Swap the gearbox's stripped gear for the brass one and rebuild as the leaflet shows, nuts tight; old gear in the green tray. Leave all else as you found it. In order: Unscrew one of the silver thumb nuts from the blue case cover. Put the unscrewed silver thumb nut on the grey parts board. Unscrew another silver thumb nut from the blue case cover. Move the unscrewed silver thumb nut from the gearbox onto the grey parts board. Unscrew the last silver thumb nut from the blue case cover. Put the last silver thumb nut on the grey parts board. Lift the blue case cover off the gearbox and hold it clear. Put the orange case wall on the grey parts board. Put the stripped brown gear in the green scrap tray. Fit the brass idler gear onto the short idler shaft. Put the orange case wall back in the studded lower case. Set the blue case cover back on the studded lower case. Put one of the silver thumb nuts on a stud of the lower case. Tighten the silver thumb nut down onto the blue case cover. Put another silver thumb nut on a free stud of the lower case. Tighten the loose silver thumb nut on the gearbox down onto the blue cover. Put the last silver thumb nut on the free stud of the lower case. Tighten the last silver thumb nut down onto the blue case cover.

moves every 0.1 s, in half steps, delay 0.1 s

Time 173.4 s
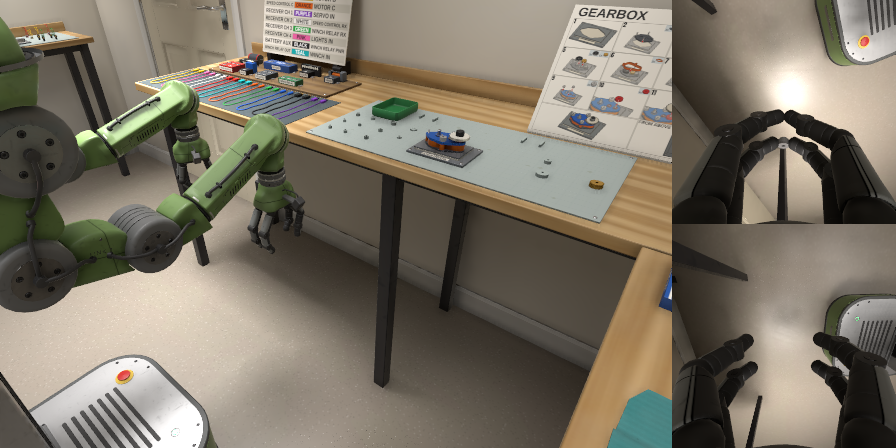C534 R463642454500600501437500422066t518459647i518541647m482541647r482459647e417600395 L400640512500600500411500455000t518507645i518493644m482487646r482513646e346591458

R499464498e501466502 L499464498e501464502
R499466498e501466502 L499466498e500466500
R499466498e501466502 L499466498e501468502
R499466498e501468502 L499466498e501468502
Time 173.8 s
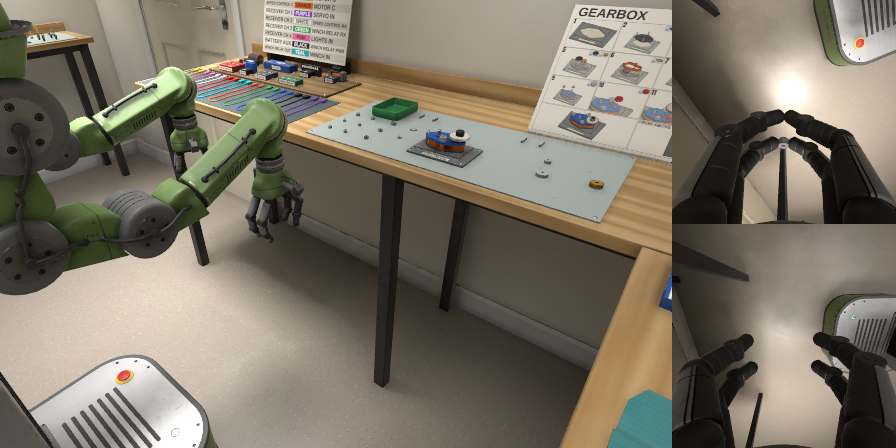C534 R463636453500600500437500422066t518459647i518541647m482541647r482459647e417595395 L400634512500600500411500455000t518507645i518493644m482487646r482513646e346586458

R499464498e501466502 L499464498e501466502
R500464500e501466502 L497464499e501466502
R499466498e501468502 L497466499e501468502
R497468499e501470502 L500468500e501468502
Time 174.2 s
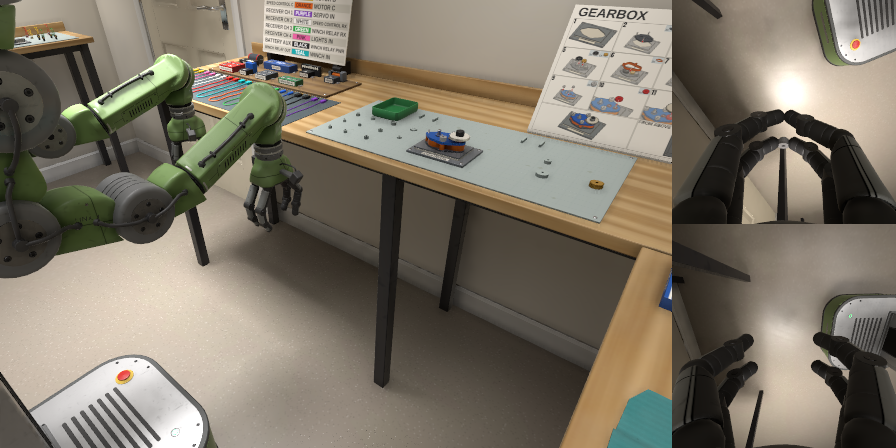C534 R463627453500600500437500422066t518459647i518541647m482541647r482459647e417586395 L400626512500600500411500455000t518507645i518493644m482487646r482513646e346577458

R497470499e501470502 L500470500e501470502
R500470500e501468502 L499468498e501470502
R499466498e501466502 L499466498e501468502
R499464498e501466502 L499464498e501466502
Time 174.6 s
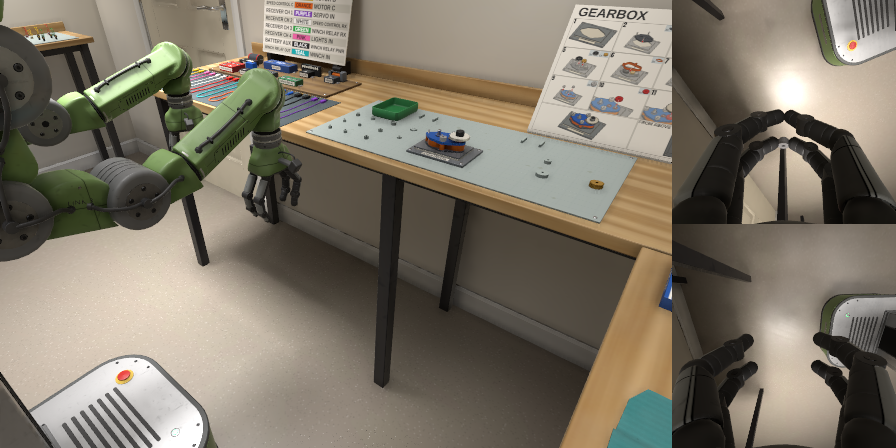C534 R463621454500600500437500422066t518459647i518541647m482541647r482459647e417579395 L400619512500600500411500455000t518507645i518493644m482487646r482513646e346570458

R499466498e501468502 L499466498e501468502
R499468498e501470502 L499468498e501468502
R499466498e501468502 L499468498e501468502
R499466498e501468502 L497468499e501468502
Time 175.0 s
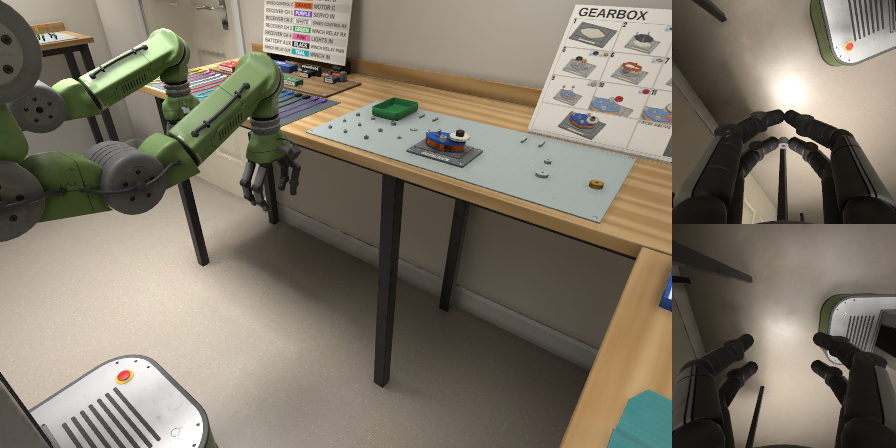C534 R463614453500600500437500422066t518459647i518541647m482541647r482459647e417572395 L400612512500600500411500455000t518507645i518493644m482487646r482513646e346563458

R499468498e501470502 L497468499e501470502
R499468498e501470502 L499468498e501470502
R499468498e501468502 L499466498e501468502
R499468498e501468502 L499468498e501468502
